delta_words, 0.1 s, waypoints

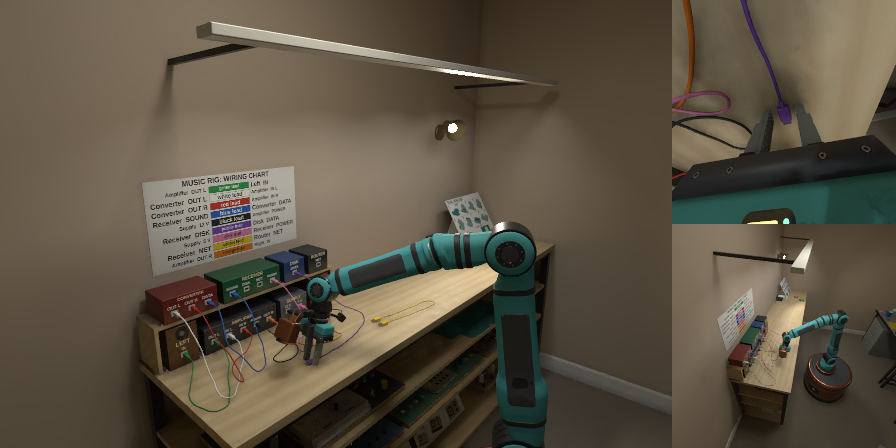R -87 718 1181, -19 97 -18, 70 0 -72, 32. Camera 733, 0 24 97, 100 1 0

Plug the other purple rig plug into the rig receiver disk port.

R right 0 tipaway 0 close 32
